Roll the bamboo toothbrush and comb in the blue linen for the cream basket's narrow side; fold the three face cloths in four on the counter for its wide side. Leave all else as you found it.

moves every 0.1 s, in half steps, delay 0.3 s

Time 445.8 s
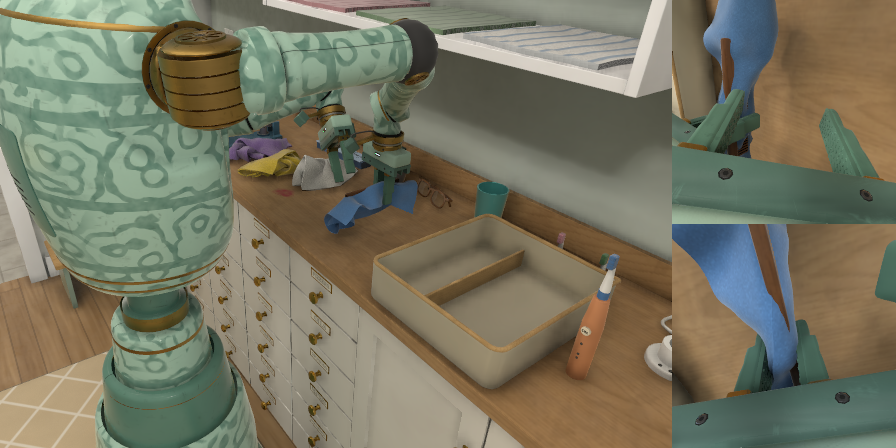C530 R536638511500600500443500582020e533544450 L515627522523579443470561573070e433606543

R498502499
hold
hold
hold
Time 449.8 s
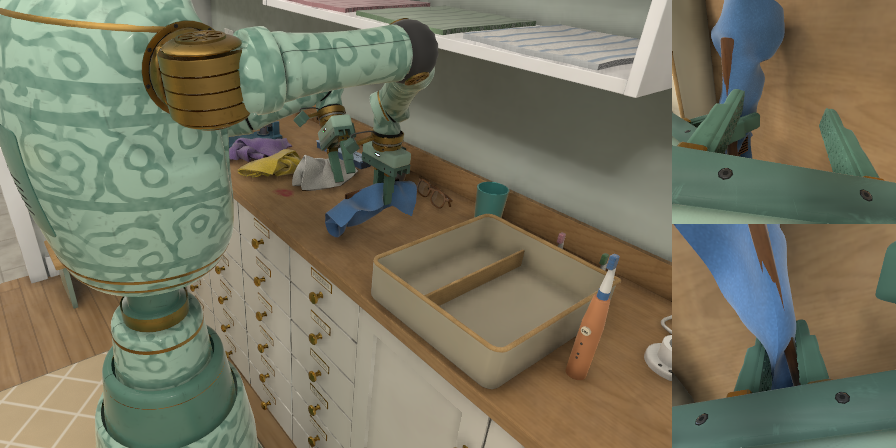C530 R536638510500600500444500583020e533544450 L515627522523579443470561573070e433606543

hold
hold
hold
hold
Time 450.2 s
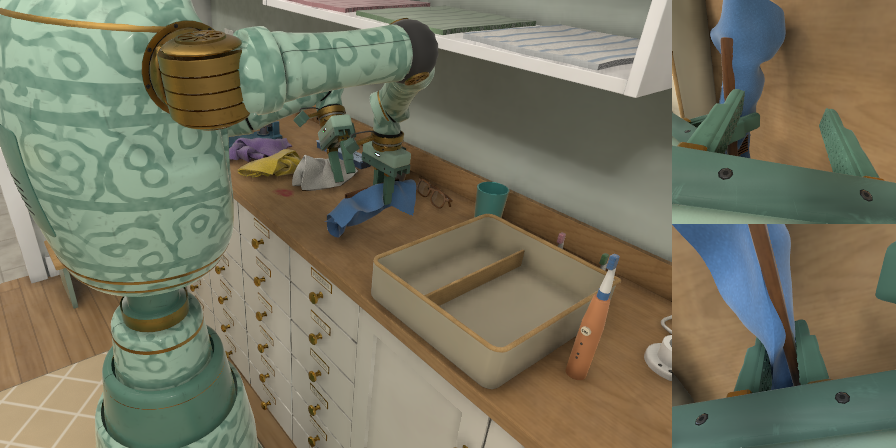C530 R536638510500600500443500583020e533544450 L515627522523579443470561573070e433606543

hold
hold
hold
hold
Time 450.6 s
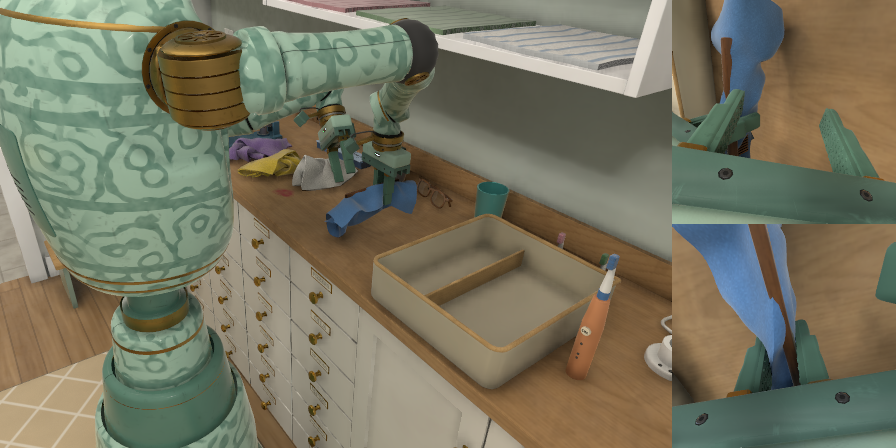C530 R536638510500600500443500583020e533544450 L515627522523579443470561573070e433606543

hold
hold
hold
hold
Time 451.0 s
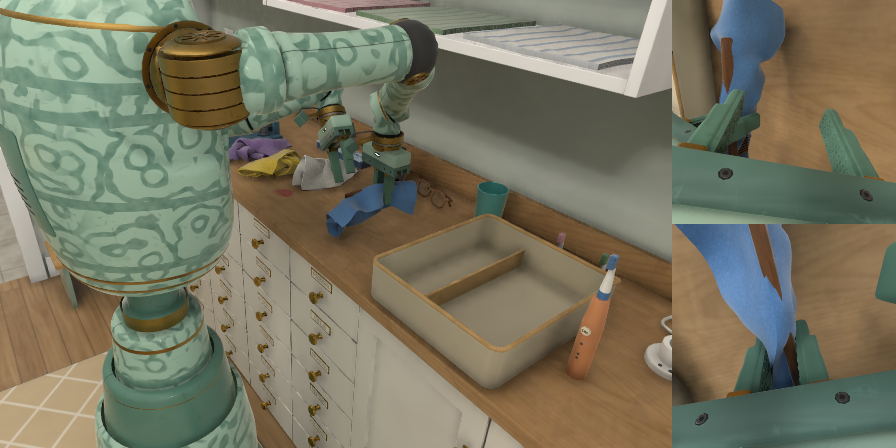C530 R536638510500600500444500583020e533544450 L515627522523579443470561573070e433606543

hold
hold
hold
hold
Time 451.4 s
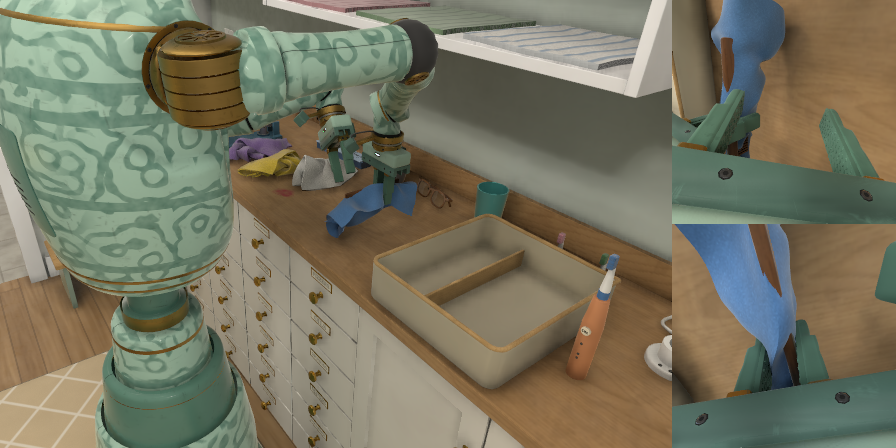C530 R536638510500600500444500583020e533544450 L515627522523579443470561573070e433606543

hold
hold
hold
hold
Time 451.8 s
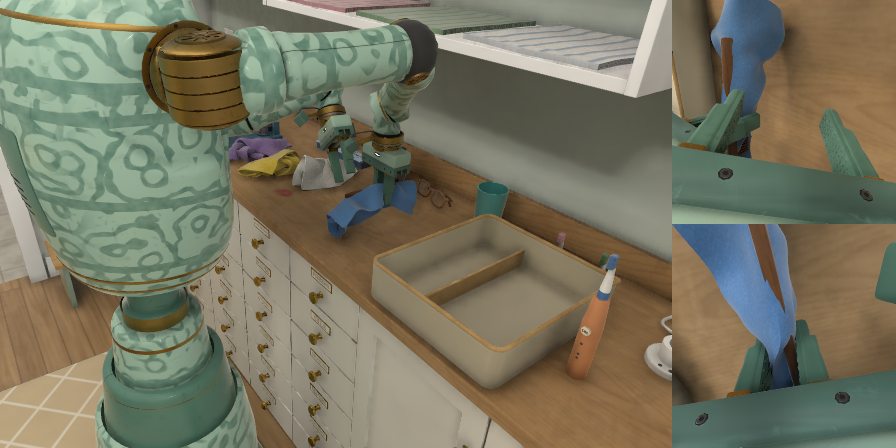C530 R536638510500600500443500583020e533544450 L515627522523579443470561573070e433606543

hold
hold
hold
hold
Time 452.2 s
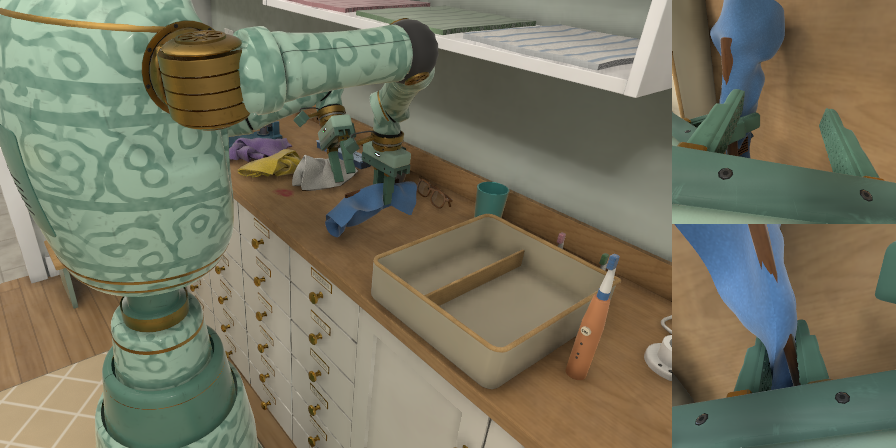C530 R536638510500600500444500583020e533544450 L515627522523579443470561573070e433606543

hold
hold
R504496493
R511490485
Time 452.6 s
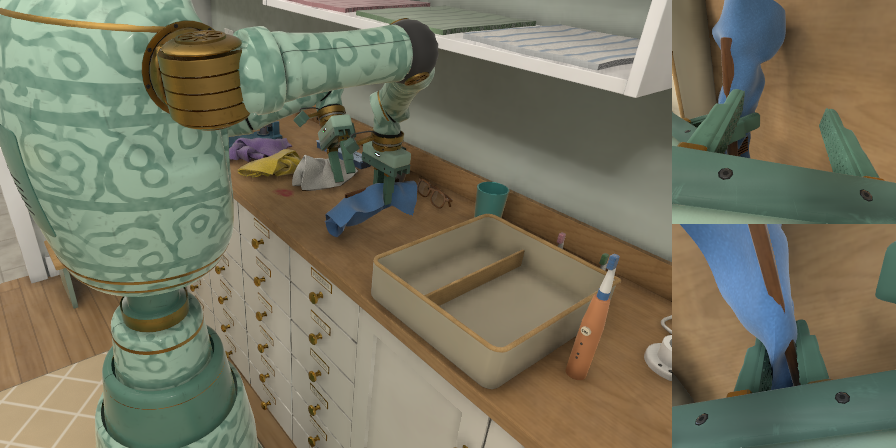C530 R536638510500600500444500583020e533544450 L515627522523579443470561573070e433606543

R512488481
R514488482
R515488480
R518486476
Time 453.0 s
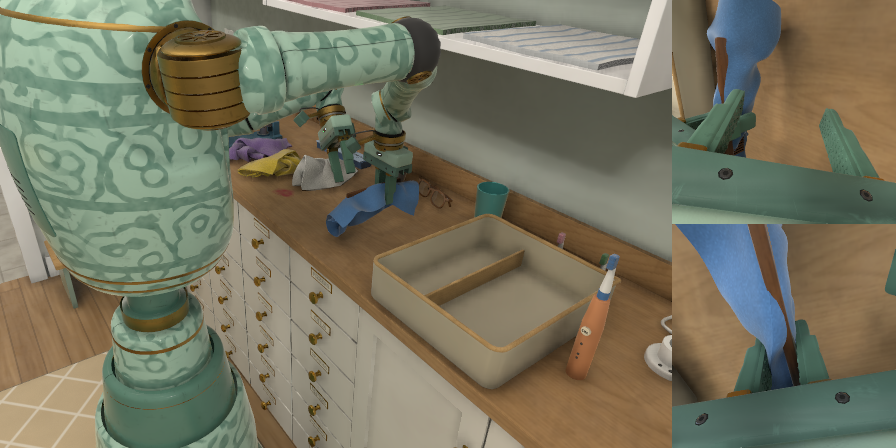C530 R537636508500600500444500583020e535542447 L515627522523579443470561573070e433606543

R519486473
R520486471
R522486469
R526484466e515488461
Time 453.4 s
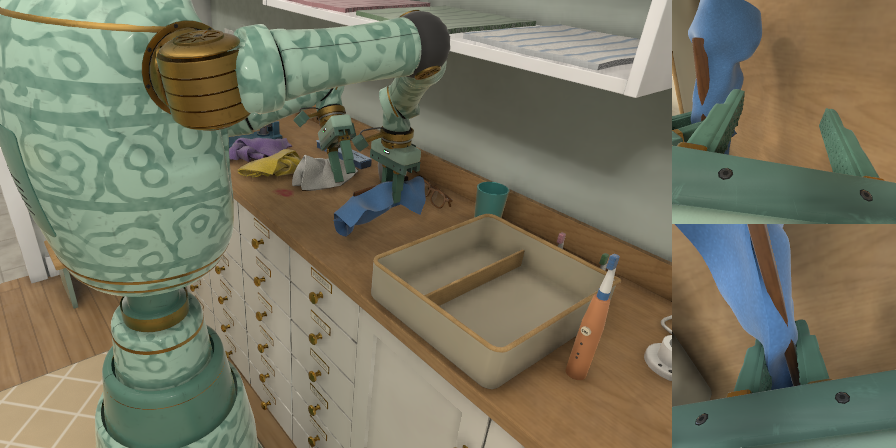C530 R541633504500600500443500583020e537539442 L515627522523579443470561573070e433606543

R527486462e517494455
R529484461500498500500e515490454
R530484459e511484459
R531484457
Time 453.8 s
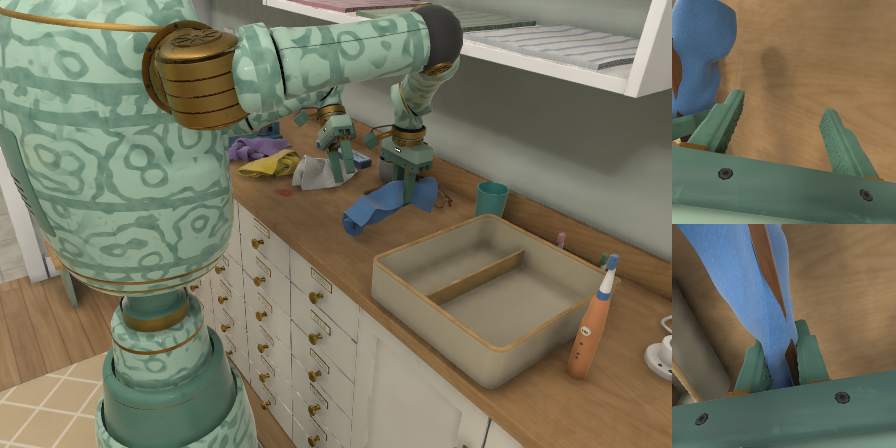C530 R546630498500600500444500583020e539537437 L515627522523579443470561573070e433605543

R531488455
R533492456
R533496458
R530498459e507504458
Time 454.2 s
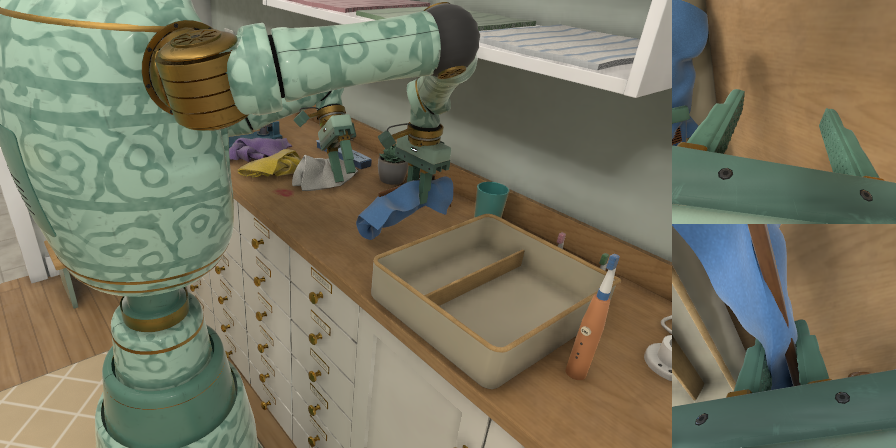C530 R552626489500600500443500582020e542535427 L515627522523579443470561573070e433605543

R527500461e507510458
R527502461e503500463
R526504464
R525504468
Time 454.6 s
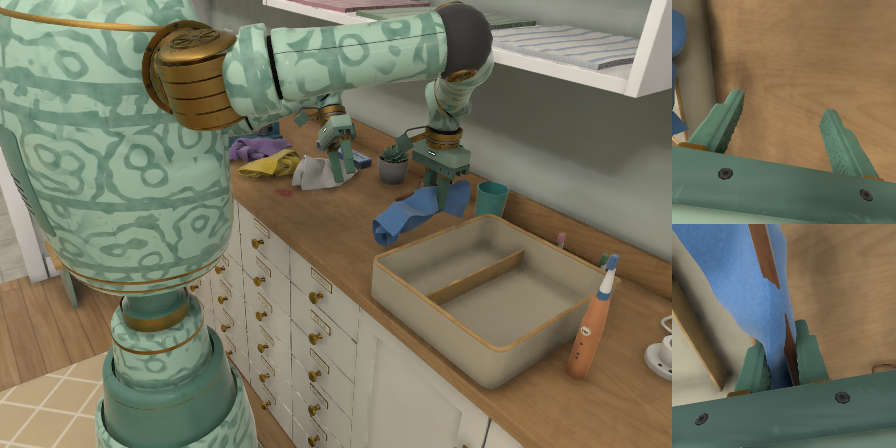C530 R560624479500600500443500582020e544536416 L515627522523579443470561573070e433606543

R520504471
R519502473
R519502475
R516502476
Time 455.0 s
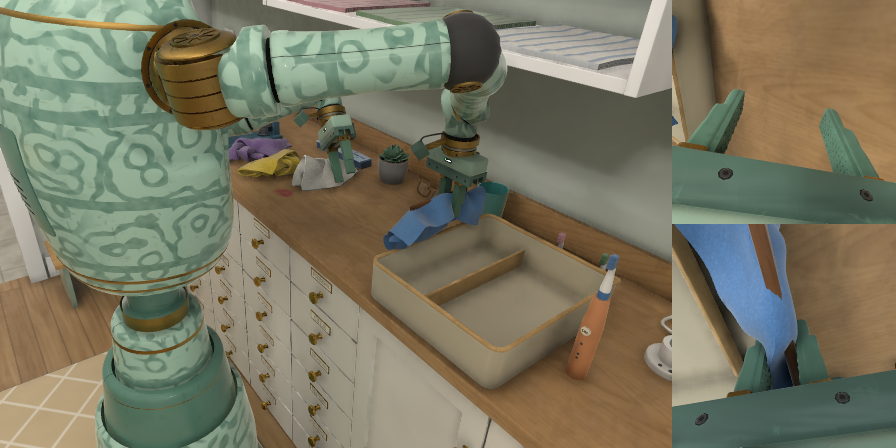C530 R566625471500600500443500582020e545536410 L515627522523579443470561573070e433605543

R515504480
R512504481
R508504488
hold
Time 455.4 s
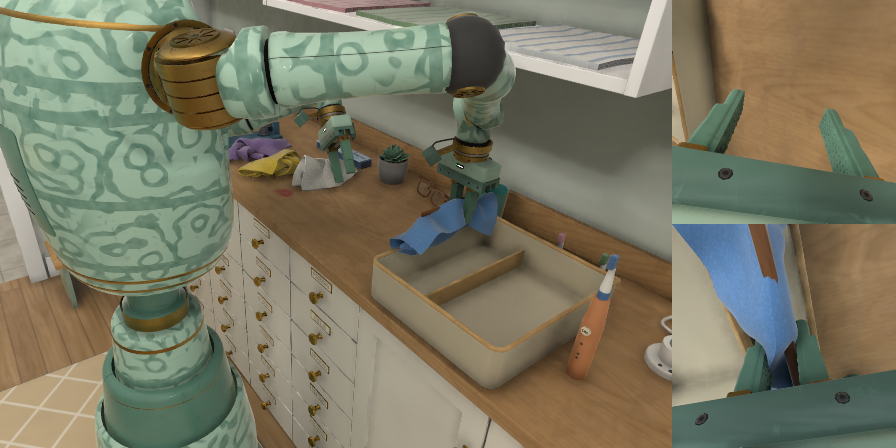C530 R569625466500600500443500582020e545537407 L515627522523579443470561573070e433605543

hold
R497500501
hold
hold
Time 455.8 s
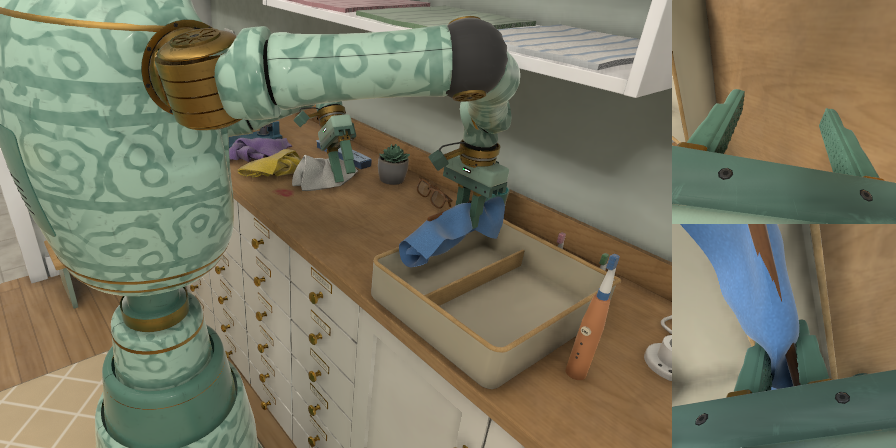C530 R571625464500600500443500582020e545537406 L515627522523579443470561573070e433605543

hold
hold
hold
hold
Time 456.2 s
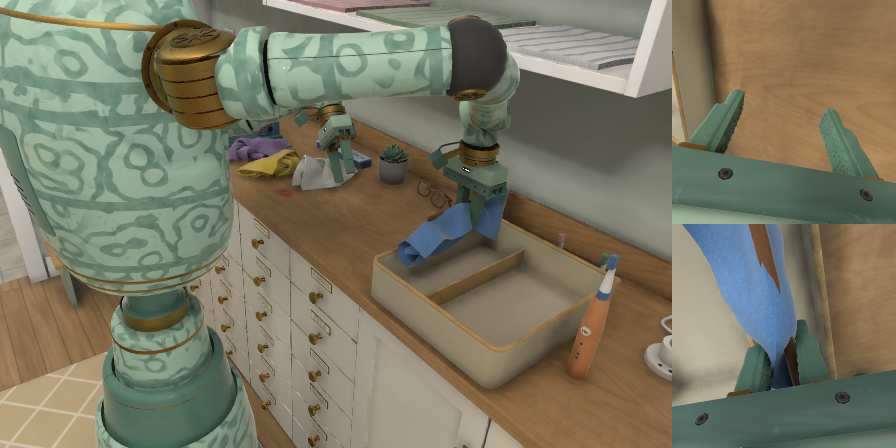C530 R571625464500600500443500582020e545537406 L515627522523579443470561573070e433605543

hold
hold
hold
hold
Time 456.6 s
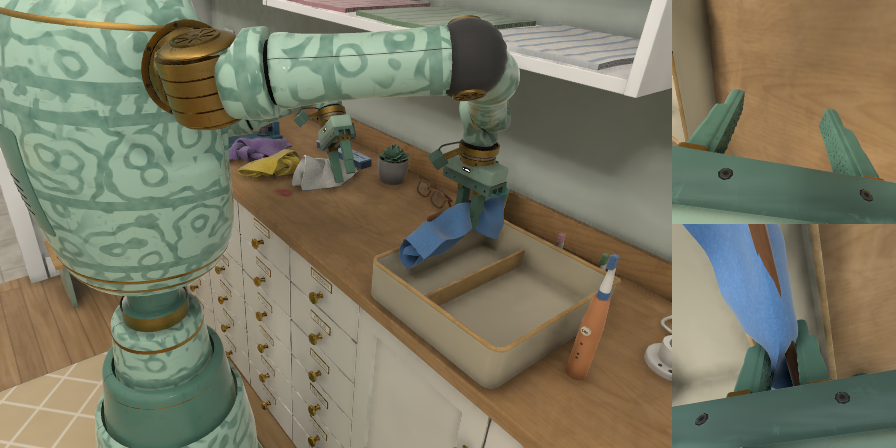C530 R571625464500600500443500582020e545537406 L515627522523579443470561573070e433605543

hold
hold
hold
hold
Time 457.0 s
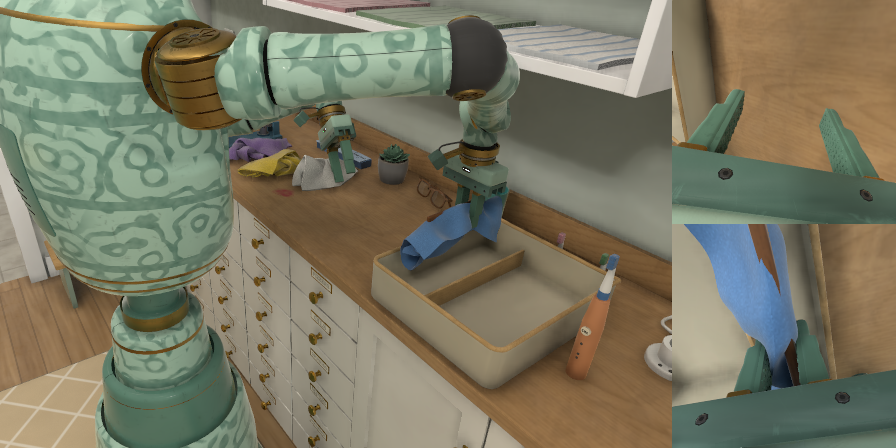C530 R571625464500600500443500582020e545537406 L515627522523579443470561573070e433605543

hold
hold
hold
hold
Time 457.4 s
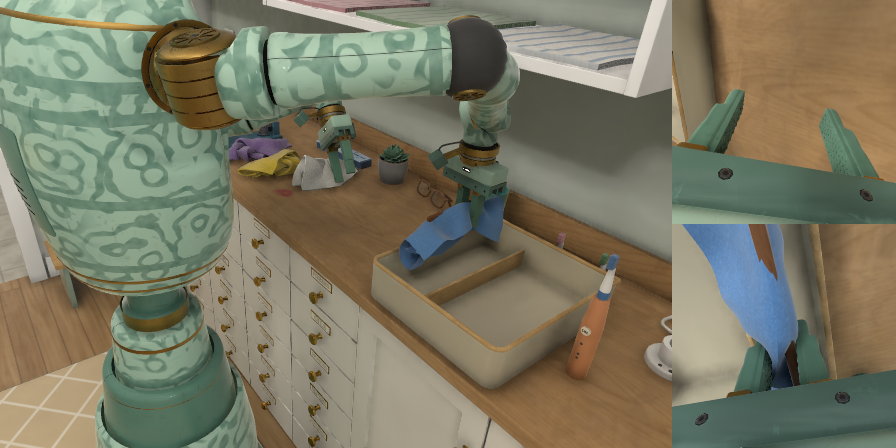C530 R571625464500600500443500582020e545537406 L515627522523579443470561573070e433605543

hold
hold
hold
hold
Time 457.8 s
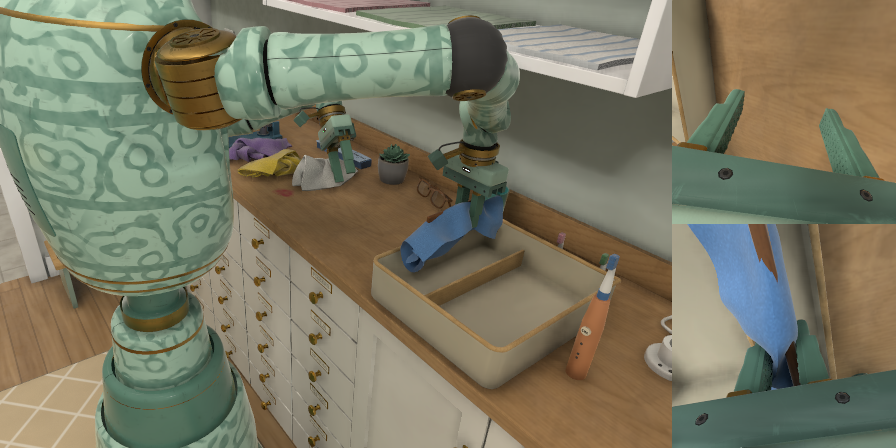C530 R571625464500600500443500582020e545537406 L515627522523579443470561573070e433605543

hold
hold
hold
hold
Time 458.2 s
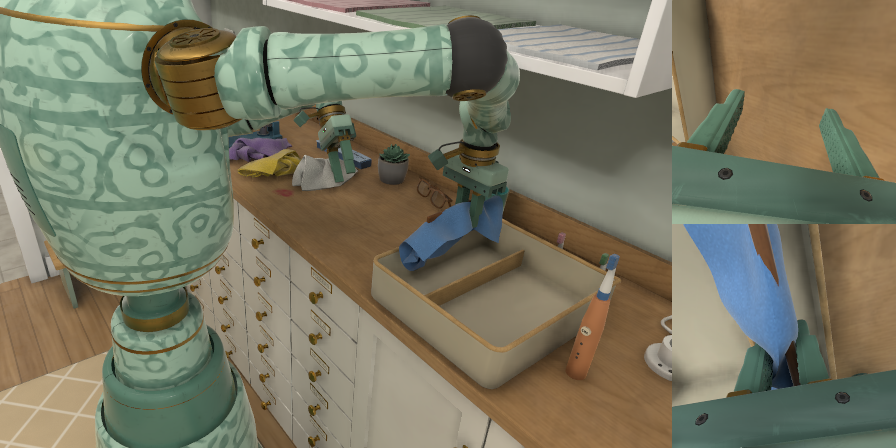C530 R571625464500600500443500582020e545537406 L515627522523579443470561573070e433605543

hold
hold
hold
hold
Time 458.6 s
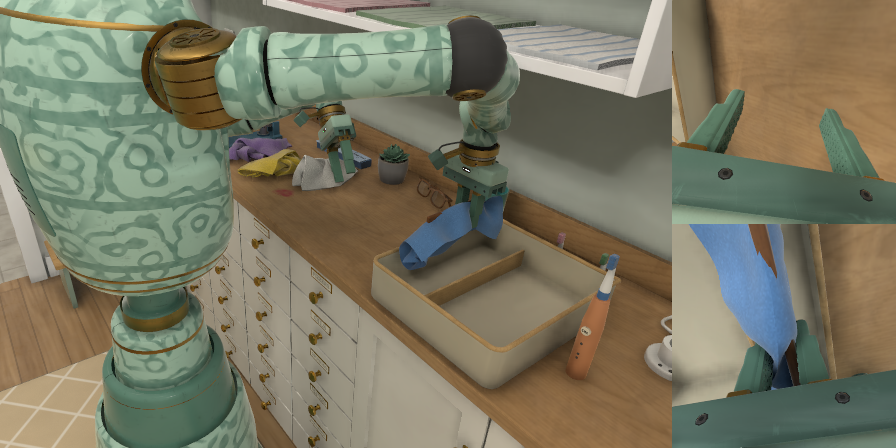C530 R571625464500600500443500582020e545537406 L515627522523579443470561573070e433605543

hold
hold
hold
hold
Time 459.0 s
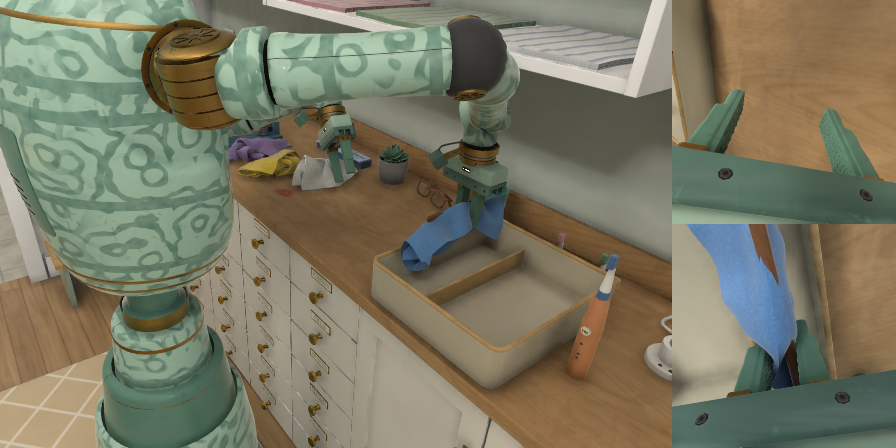C530 R571625464500600500443500582020e545537406 L515627522523579443470561573070e433605543

hold
hold
hold
hold
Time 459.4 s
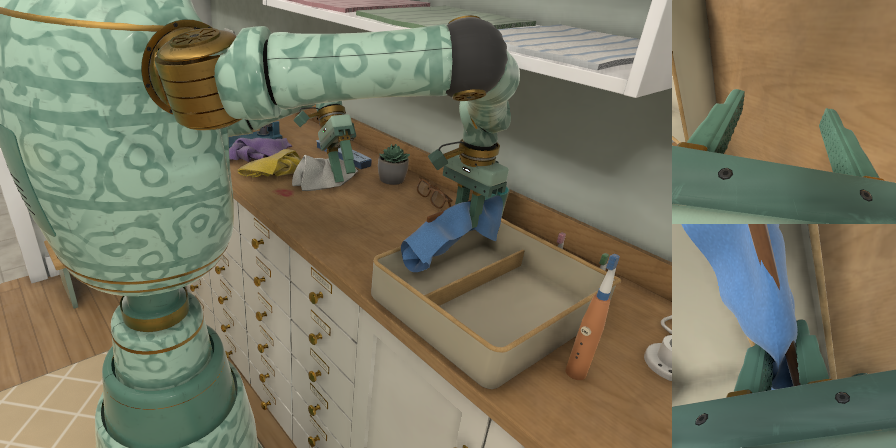C530 R571625464500600500443500582020e545537406 L515627522523579443470561573070e433605543

hold
hold
hold
hold
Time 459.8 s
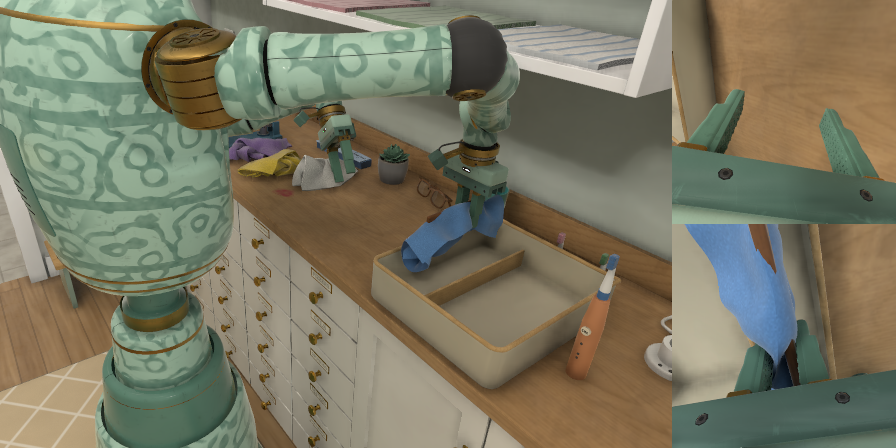C530 R571625464500600500443500582020e545537406 L515627522523579443470561573070e433605543

hold
hold
hold
hold
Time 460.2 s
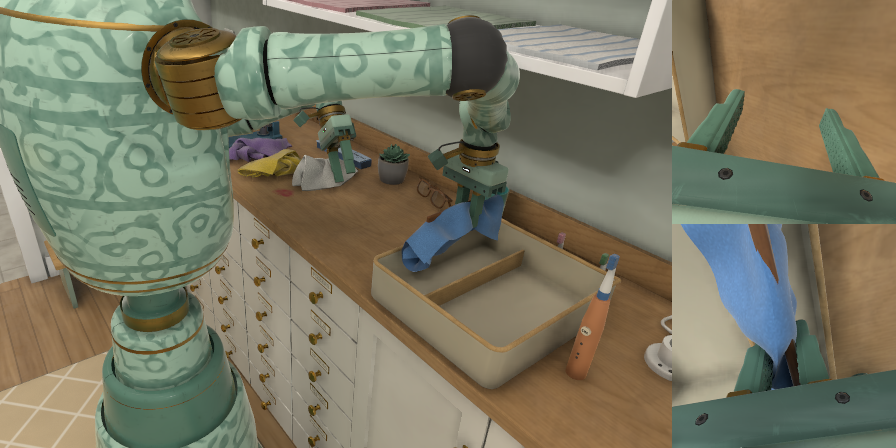C530 R571625464500600500443500582020e545537406 L515627522523579443470561573070e433605543

hold
hold
hold
hold
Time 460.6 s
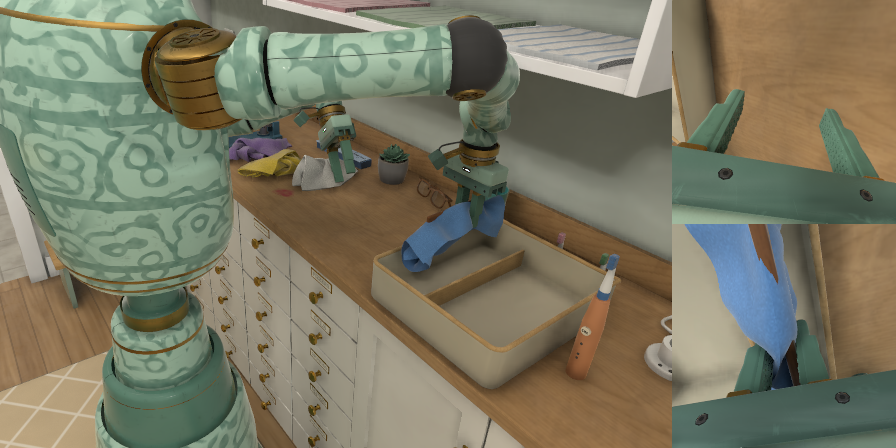C530 R571625464500600500443500582020e545537406 L515627522523579443470561573070e433605543

hold
hold
hold
hold
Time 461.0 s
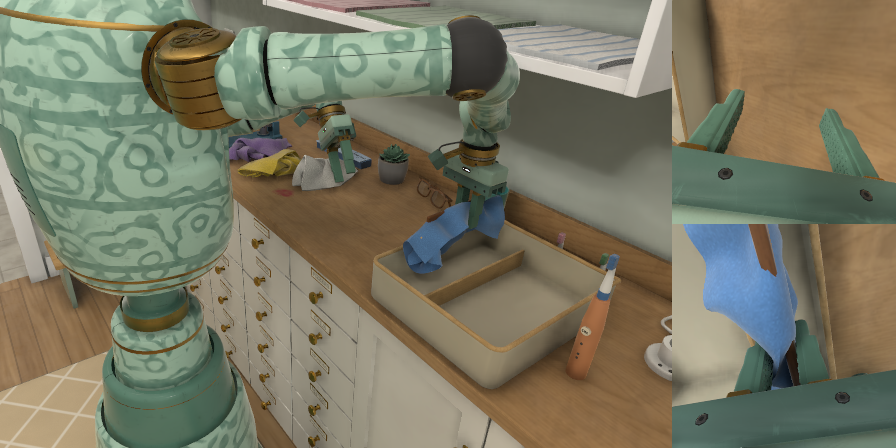C530 R571625464500600500443500582020e545537406 L515627522523579443470561573070e433605543

hold
hold
hold
hold
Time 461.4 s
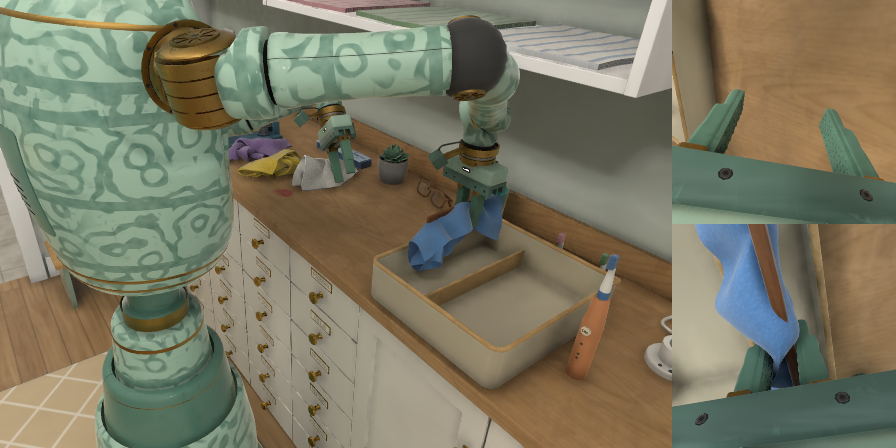C530 R571625464500600500443500582020e545537406 L515627522523579443470561573070e433605543

hold
hold
hold
hold
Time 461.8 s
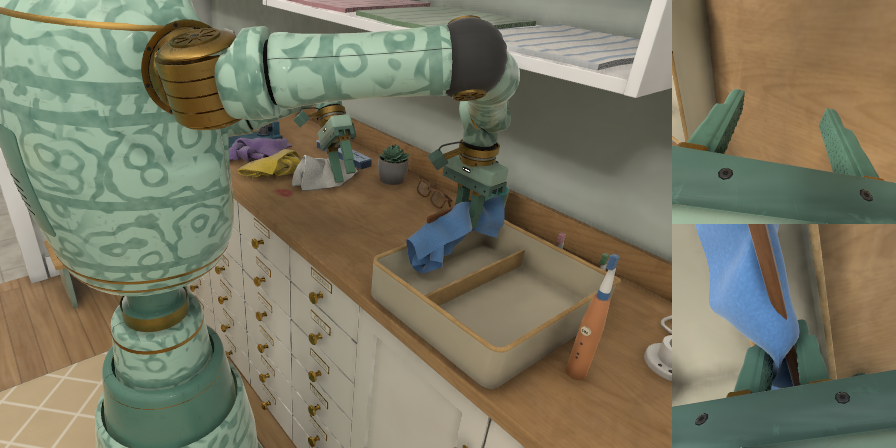C530 R571625464500600500443500582020e545537406 L515627522523579443470561573070e433605543

hold
hold
hold
hold
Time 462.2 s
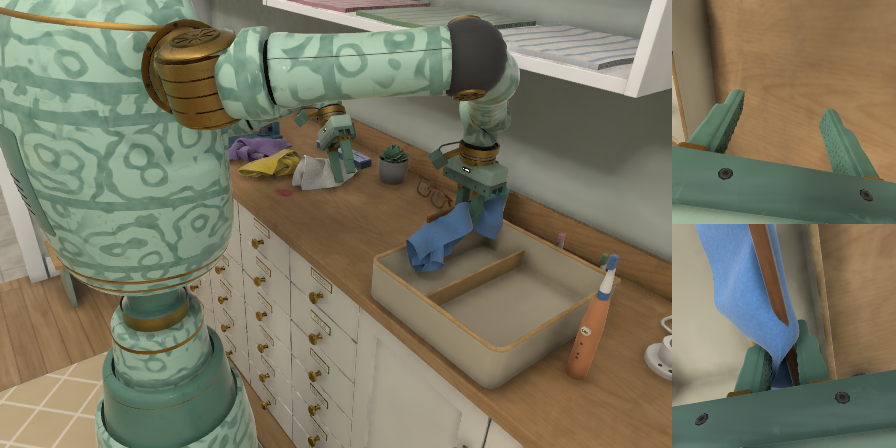C530 R571625464500600500443500582020e545537406 L515627522523579443470561573070e433605543

R498508499500500500507
R497512501
R497516501
R497518501
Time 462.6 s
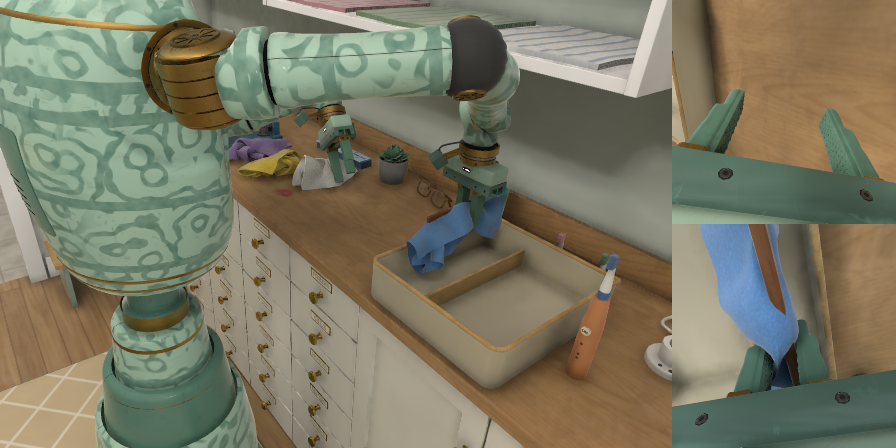C530 R571625464500600500443500582020e545537406 L515627522523579443470561573070e433605543

R498518499
R498520499
R498524499
R496526499
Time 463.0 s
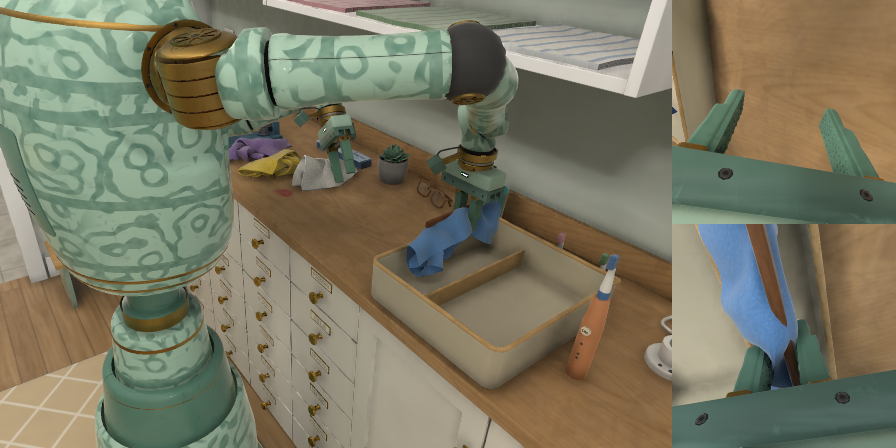C530 R570629464500600500443500582020e545539407 L515627522523579443470561573070e433605543

R496528499
R498530499
R498530499
R498530499
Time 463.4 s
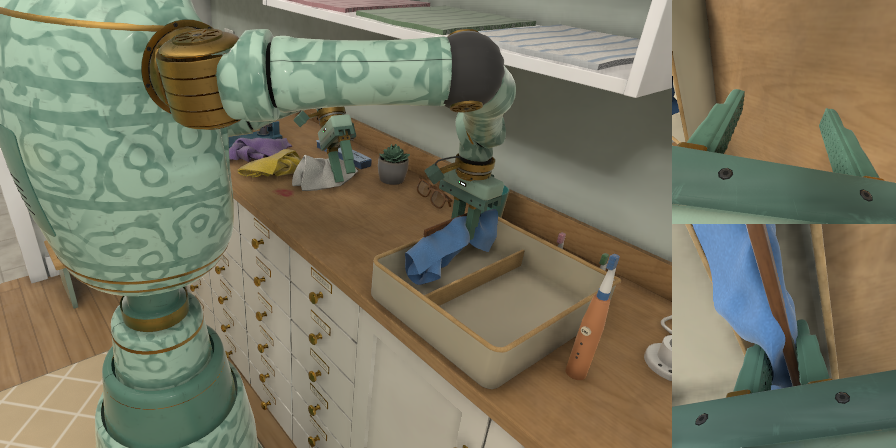C530 R570633464500600500443500582020e545542408 L515627522523579443470561573070e433605543

R498528499
R500526500
R501524498
R501522496
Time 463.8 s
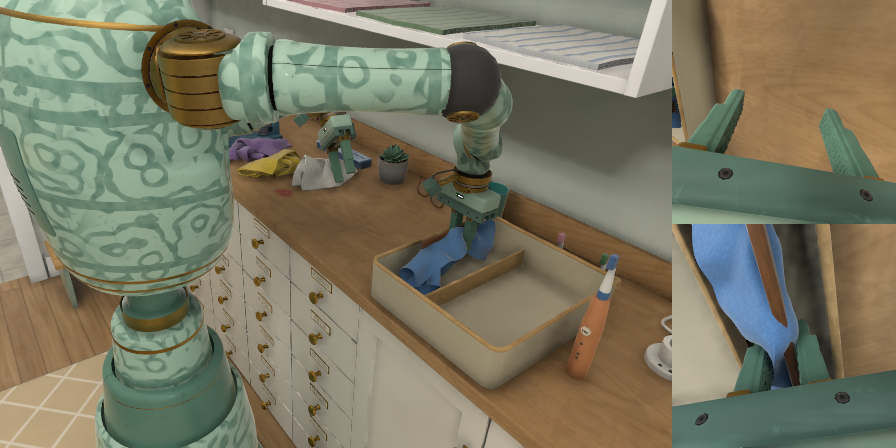C530 R570640464500600500443500582020e545546409 L515627522523579443470561573070e433605543

R501520496
R501516496
R501514496
R501514496
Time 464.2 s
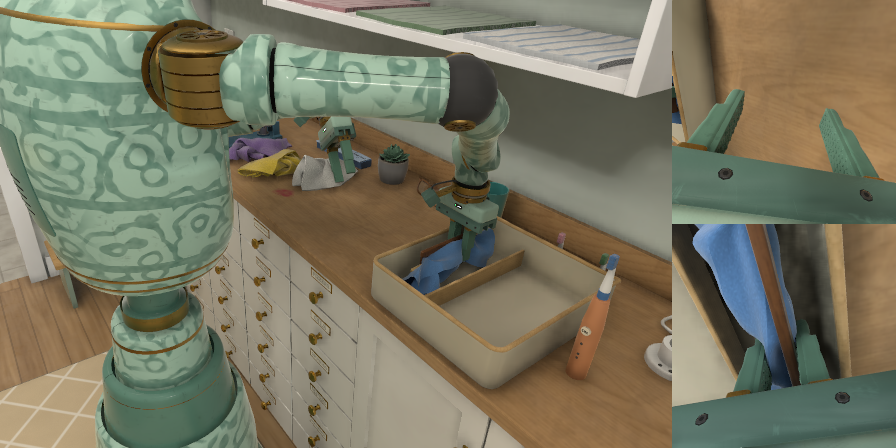C530 R570644464500600500443500582020e545548410 L515627522523579443470561573070e433605543

hold
R501504498500500500507
hold
hold
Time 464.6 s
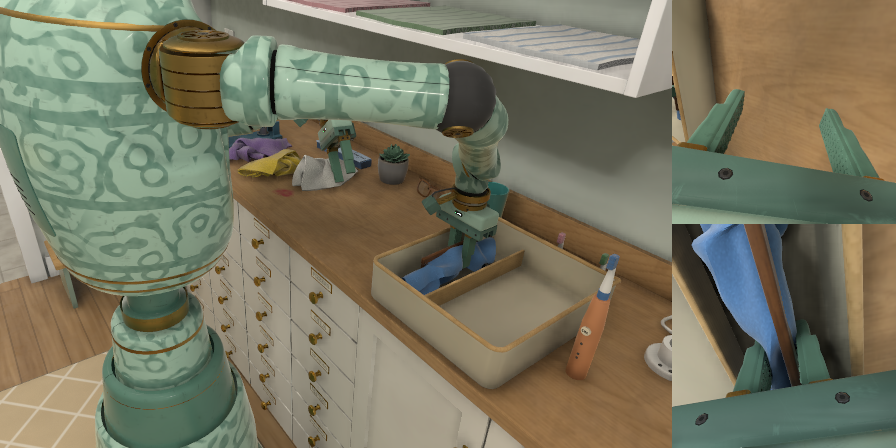C530 R570647463500600500443500582021e545550410 L515627522523579443470561573070e433605543

hold
hold
hold
hold
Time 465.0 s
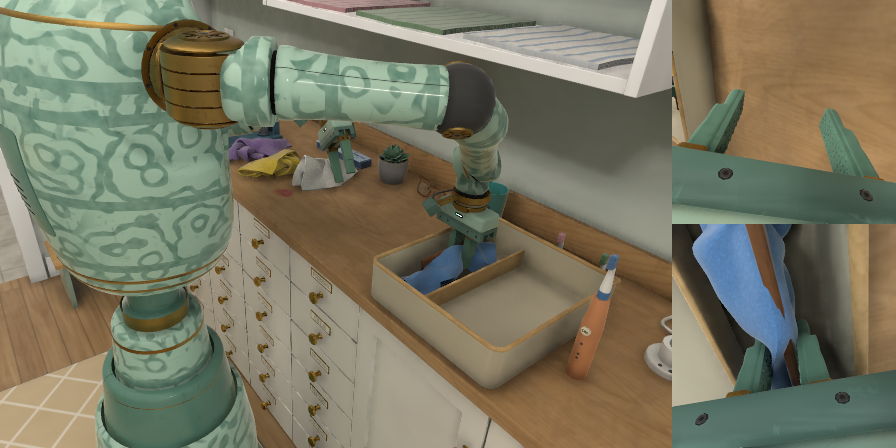C530 R570647463500600500443500582021e545551410 L515627522523579443470561573070e433605543

hold
hold
R500502500
R500504500
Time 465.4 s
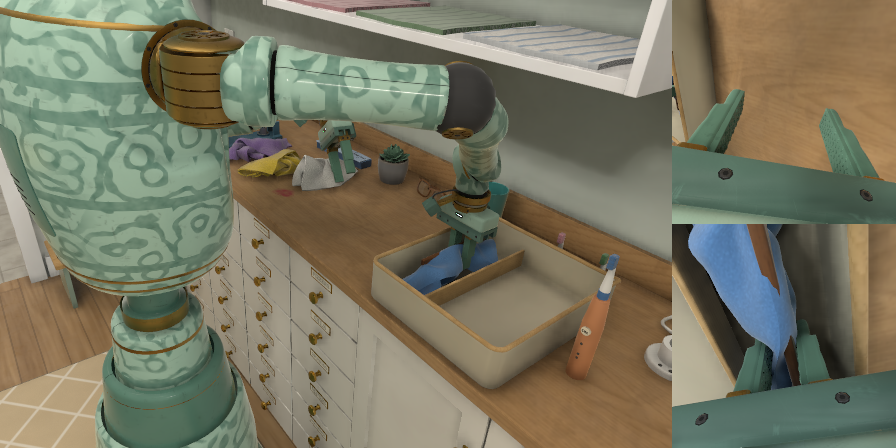C530 R570647463500600500443500582020e545551410 L515627522523579443470561573070e433605543

R500502500
R500500500
hold
hold
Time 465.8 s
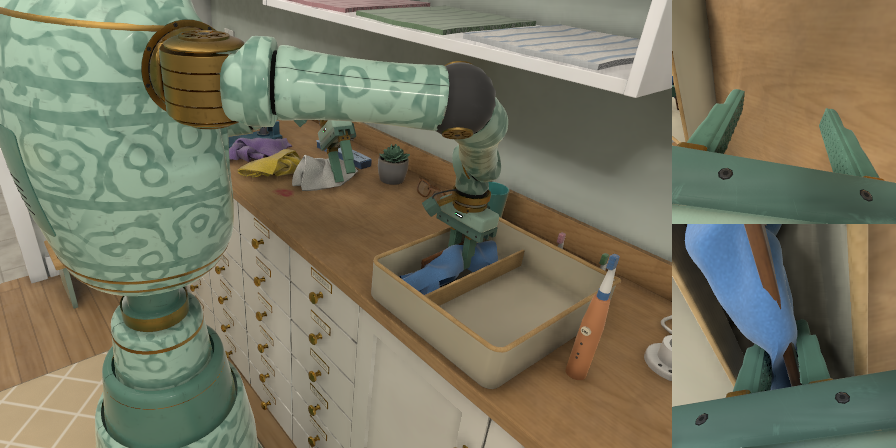C530 R571648463500600500443500582021e545551410 L515627522523579443470561573070e433605543

hold
hold
hold
hold
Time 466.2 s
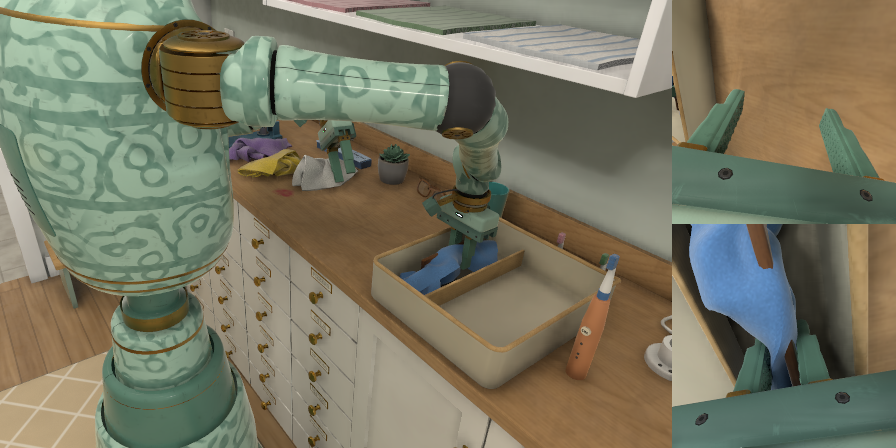C530 R571647463500600500443500582020e545551410 L515627522523579443470561573070e433605543

hold
hold
hold
hold
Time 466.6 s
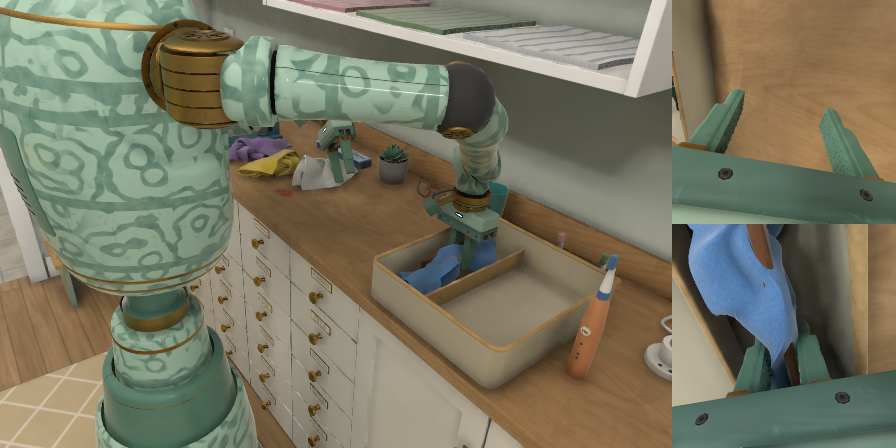C530 R571647463500600500443500582021e545551410 L515627522523579443470561573070e433605543

hold
hold
hold
hold
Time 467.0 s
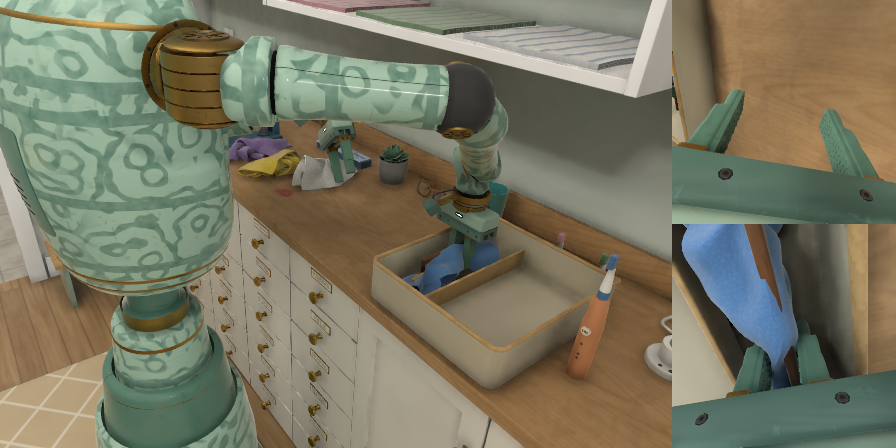C530 R571647463500600500443500582020e545551410 L515627522523579443470561573070e433605543

hold
hold
hold
hold
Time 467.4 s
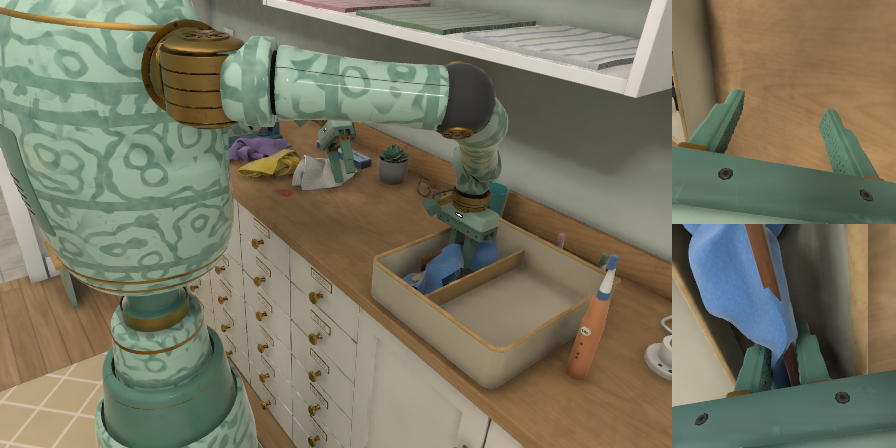C530 R571647463500600500443500582020e545551410 L515627522523579443470561573070e433605543

hold
hold
hold
hold
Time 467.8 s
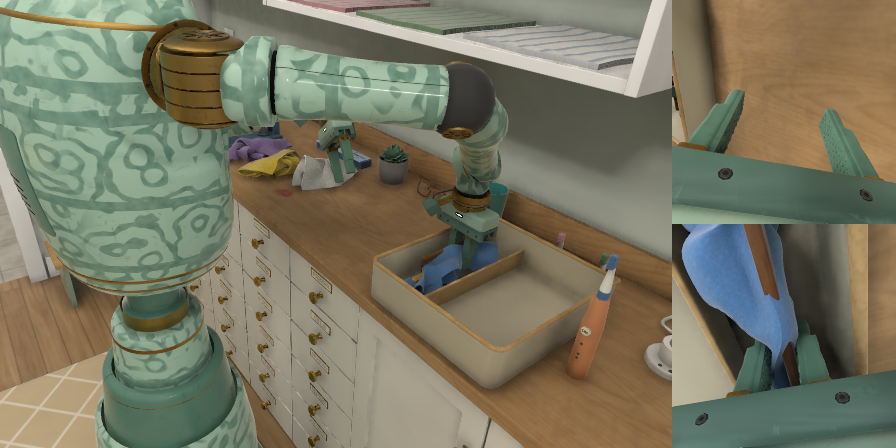C530 R571647463500600500443500582020e545551410 L515627522523579443470561573070e433605543

hold
hold
hold
hold
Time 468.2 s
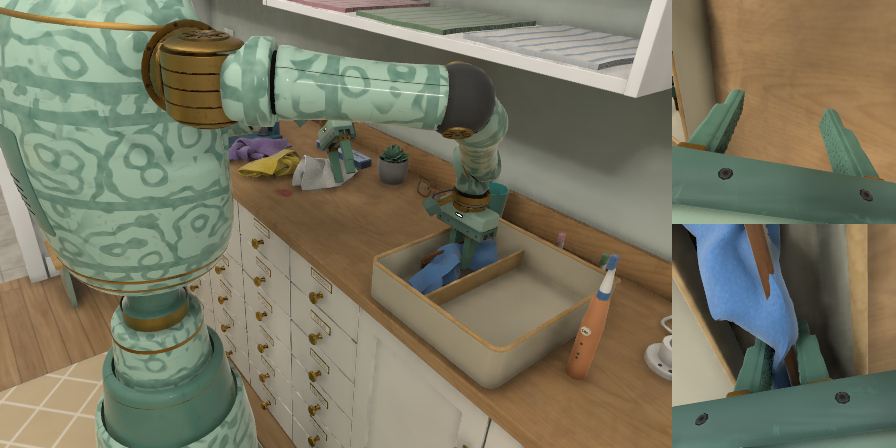C530 R571647463500600500443500582020e545551410 L515627522523579443470561573070e433605543

hold
hold
hold
hold
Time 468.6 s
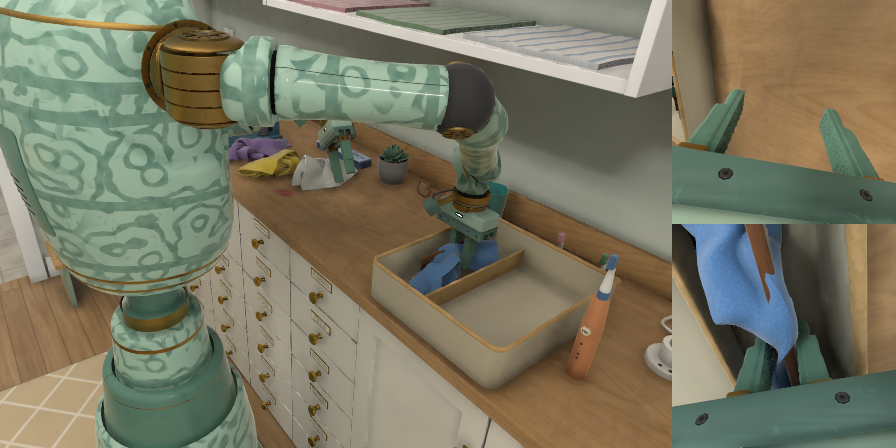C530 R571647463500600500443500582020e545551410 L515627522523579443470561573070e433605543

hold
hold
hold
hold
